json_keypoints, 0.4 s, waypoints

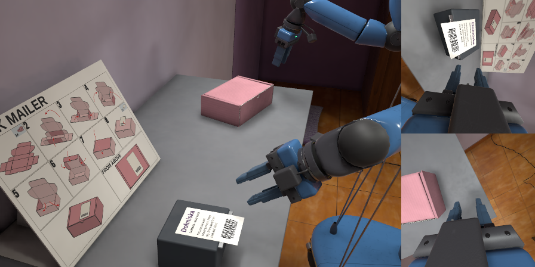R 400 -357 122, 22 -14 -97, -56 -83 -1, 36. L 560 443 130, 73 -28 -62, 50 -40 77, 34. Base. Camera 629 1056 575, 3 -88 -47, -100 -4 1
{"right": {"points": [373.7, -340.7, 238.5, 415.5, -334.1, 122.7, 383.7, -380.6, 122.3]}, "left": {"points": [471.6, 476.3, 204.1, 573.3, 432.3, 150.6, 546.2, 453.9, 108.8]}, "base": [0.0, 0.0, 0.000]}

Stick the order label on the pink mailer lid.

{"right": {"points": [373.7, -339.8, 238.7, 415.2, -333.6, 122.8, 383.6, -380.2, 122.6]}, "left": {"points": [464.5, 517.8, 199.8, 573.3, 493.9, 147.5, 540.7, 501.0, 104.7]}, "base": [0.0, 0.1, 0.001]}
